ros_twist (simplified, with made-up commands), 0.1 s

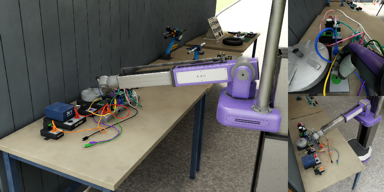R 881 -156 40, 56 -17 -81, -47 -87 -14, 0, tips 18 37 100, 20 55 99, 7 34 82, -9 30 75, -17 31 65. Base. Camera 87 1556 805, 27 -89 -37, -95 -30 1

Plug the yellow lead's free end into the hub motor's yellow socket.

twist: {linear: {x: -0.018, y: 0.012, z: 0.058}, angular: {x: 0.00, y: 0.00, z: 0.00}}
gripper: {position: 0.000}
thumb: {thumb_x: 0.004, thumb_y: -0.005, thumb_z: 0.010}
index: {index_x: 0.000, index_y: 0.000, index_z: 0.000}
middle: {middle_x: 0.000, middle_y: 0.005, middle_z: -0.010}
ring: {ring_x: 0.000, ring_y: 0.000, ring_z: 0.000}
little: {little_x: -0.004, little_y: -0.013, little_z: -0.013}
cmd_vel: {linear: {x: 0.000, y: 0.000}, angular: {z: 0.00}}
